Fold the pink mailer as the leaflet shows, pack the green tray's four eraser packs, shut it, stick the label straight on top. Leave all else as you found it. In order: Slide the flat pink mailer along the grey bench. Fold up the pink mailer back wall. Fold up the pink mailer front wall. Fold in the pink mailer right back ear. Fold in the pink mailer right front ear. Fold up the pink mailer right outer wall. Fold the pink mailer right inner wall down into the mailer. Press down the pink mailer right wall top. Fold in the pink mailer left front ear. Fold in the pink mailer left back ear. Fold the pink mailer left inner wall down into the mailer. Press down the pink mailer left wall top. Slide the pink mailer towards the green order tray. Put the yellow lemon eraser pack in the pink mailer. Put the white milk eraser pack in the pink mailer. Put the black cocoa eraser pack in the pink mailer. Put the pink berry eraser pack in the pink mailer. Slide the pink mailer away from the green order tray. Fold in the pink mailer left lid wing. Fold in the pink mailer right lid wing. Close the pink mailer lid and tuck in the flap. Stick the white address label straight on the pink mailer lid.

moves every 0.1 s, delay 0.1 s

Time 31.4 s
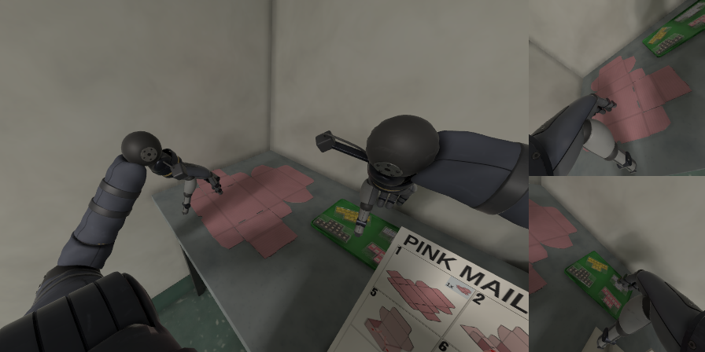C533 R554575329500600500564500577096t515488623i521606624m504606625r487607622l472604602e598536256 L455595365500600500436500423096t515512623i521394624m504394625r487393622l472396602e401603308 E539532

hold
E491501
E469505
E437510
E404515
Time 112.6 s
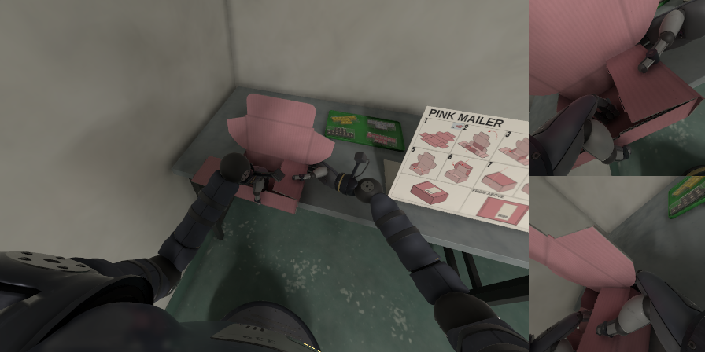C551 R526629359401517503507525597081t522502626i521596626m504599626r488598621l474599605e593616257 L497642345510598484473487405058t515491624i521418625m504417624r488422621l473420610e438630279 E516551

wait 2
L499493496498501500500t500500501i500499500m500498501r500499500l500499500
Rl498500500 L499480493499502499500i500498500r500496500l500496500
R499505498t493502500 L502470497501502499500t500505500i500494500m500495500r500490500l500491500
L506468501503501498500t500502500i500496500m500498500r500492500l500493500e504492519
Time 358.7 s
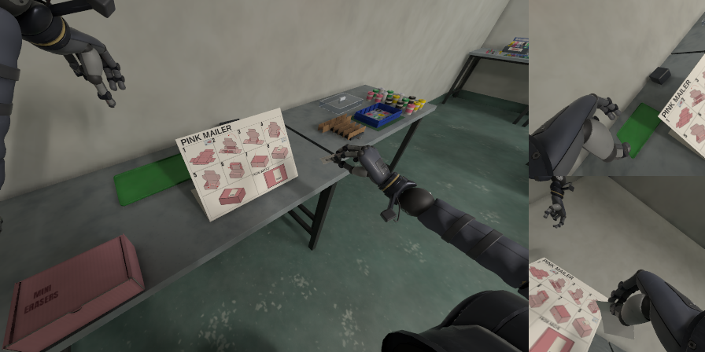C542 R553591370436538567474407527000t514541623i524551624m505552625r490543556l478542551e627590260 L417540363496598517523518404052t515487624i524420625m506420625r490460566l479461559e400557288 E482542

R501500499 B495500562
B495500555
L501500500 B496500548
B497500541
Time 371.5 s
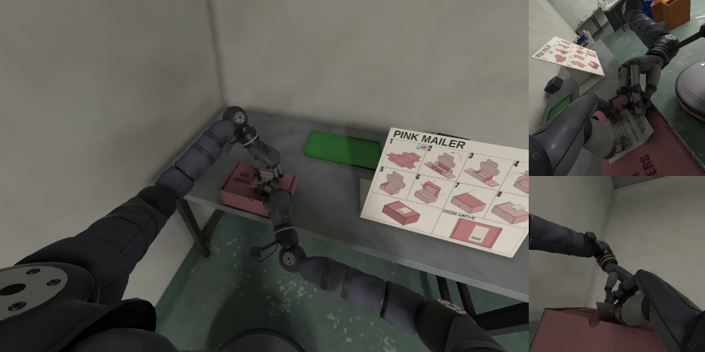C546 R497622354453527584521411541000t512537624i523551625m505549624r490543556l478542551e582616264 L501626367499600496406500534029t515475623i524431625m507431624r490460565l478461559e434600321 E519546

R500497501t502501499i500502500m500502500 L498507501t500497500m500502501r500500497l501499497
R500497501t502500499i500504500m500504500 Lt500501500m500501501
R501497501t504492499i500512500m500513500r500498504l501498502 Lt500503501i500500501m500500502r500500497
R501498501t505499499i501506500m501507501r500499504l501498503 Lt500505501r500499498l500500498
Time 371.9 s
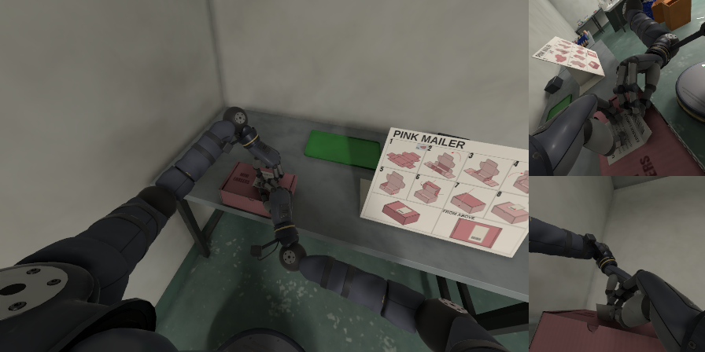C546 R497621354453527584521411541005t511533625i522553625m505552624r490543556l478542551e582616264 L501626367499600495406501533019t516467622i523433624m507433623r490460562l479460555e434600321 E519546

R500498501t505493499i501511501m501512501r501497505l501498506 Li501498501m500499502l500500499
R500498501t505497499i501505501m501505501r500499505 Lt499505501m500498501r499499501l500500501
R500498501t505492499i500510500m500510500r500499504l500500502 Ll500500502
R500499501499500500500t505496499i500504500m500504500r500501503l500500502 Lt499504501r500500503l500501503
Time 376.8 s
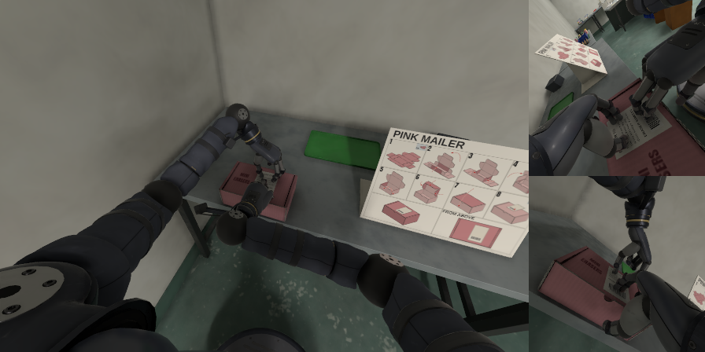C546 R493631347514591539530458586063t515510625i524586625m506590625r490540566l479539560e556605282 L503626372499600495406500533028t517474624i524431625m506432624r490460565l479461559e438597324 E519546

R496492494m500488499 L504495511
R496480496m500489499 L503484508t498503500i500498500m500497501r500500501
R505470495500499500500i500501500m500497499e507486510 L491472504i500498500l500500501
R517467492i500502500m500504500e522476516 L477467500t500505501i500496500m500496501
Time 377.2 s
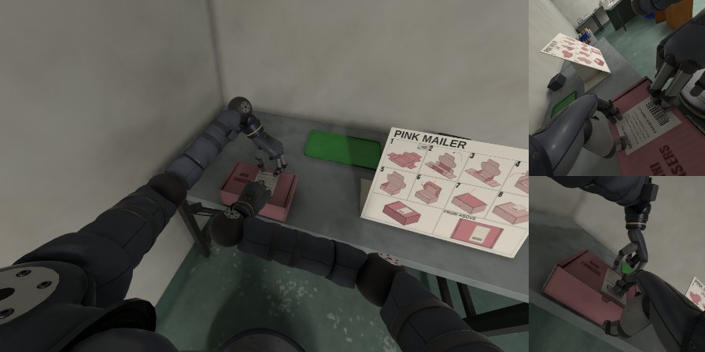C547 R492625344513592538530460586054t515510625i524581625m507578625r490540566l479539560e555605281 L503621374498600495406500533031t515476624i524430625m506430625r490460565l479461559e441594325 E519546

R532470491m500506501e538471515 L462474499t500504500m500497500
R543475490500499500500e546477506 L453483500t500504500i500496500m500496500
R547479490i500501500m500502500e547486497 L450487501t500503500i500497500m500497500e461488496
R546480490499499500500t500499500i500501500m500501500e544491492 L451487501t500503500i500497500m500497500e460485495
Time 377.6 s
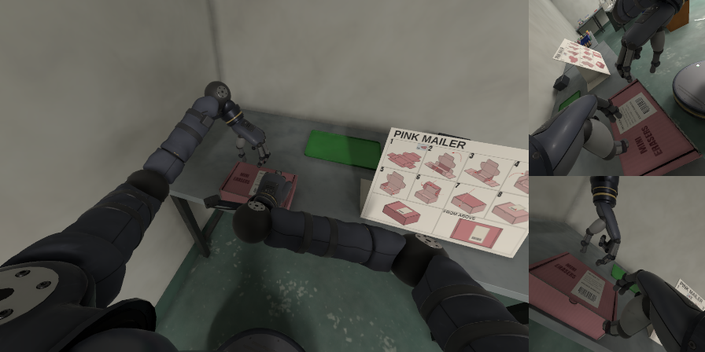C547 R507613340513591539529459587058t515510625i524583625m507583626r490540566l479539560e569595286 L487611375498600495406500533040t515481624i524426626m506426625r490460566l479461560e431591325 E519546

R546479489e544491488 L450487500t500504500i500497500m500497500e461482495
R547479489e544491485 L451487500i500497500m500497500e465483492
R541483491500499500500e538491484 L451487501t500504500i500496500m500496500e467481492
R530488493 L455489501e473484492
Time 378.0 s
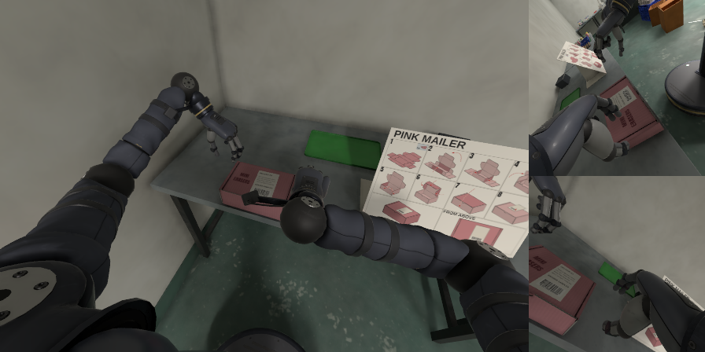C547 R527604335512591539528459587059t515510625i524584625m507584626r490540566l479539560e589591282 L465606375498600495406500533048t515484624i524422626m506422625r490460566l479461560e414584323 E519546

R516493496 L471493500
hold
hold
R501501501
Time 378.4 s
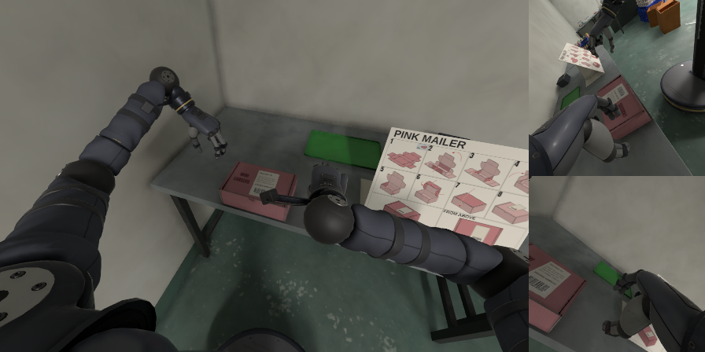C547 R532601334512591539527460587059t515510625i524584625m507584626r490540566l479539560e597589278 L455603375498600495406500533052t514487624i524420626m506420625r490460566l479461560e407579321 E519546

hold
L500500500
R500500499
R500500499
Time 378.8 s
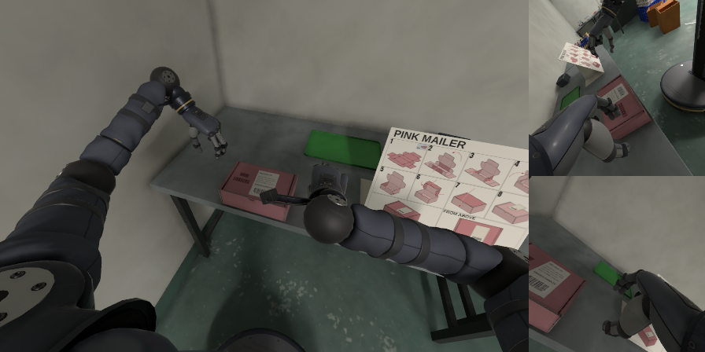C547 R533602334512591539527460587059t515510625i524584625m507584626r490540566l479539560e597589278 L455603375498600495406500533052t514487624i524420626m506420625r490460566l479461560e407579321 E519546

hold
hold
hold
hold
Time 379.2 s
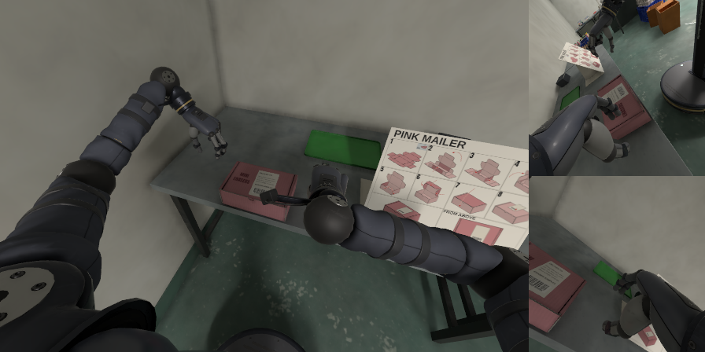C547 R533602334512591539527460587059t515510625i524584625m507584626r490540566l479539560e597589278 L455603375498600495406500533052t514487624i524420626m506420625r490460566l479461560e407579321 E519546

hold
hold
hold
hold
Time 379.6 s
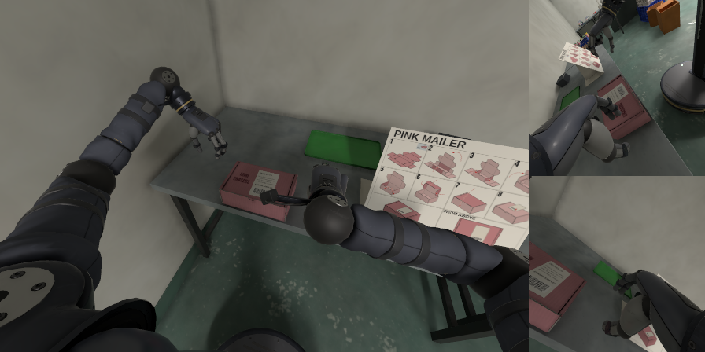C547 R533602334512591539527460587059t515510625i524584625m507584626r490540566l479539560e597589278 L455603375498600495406500533052t514487624i524420626m506420625r490460566l479461560e407579321 E519546

done
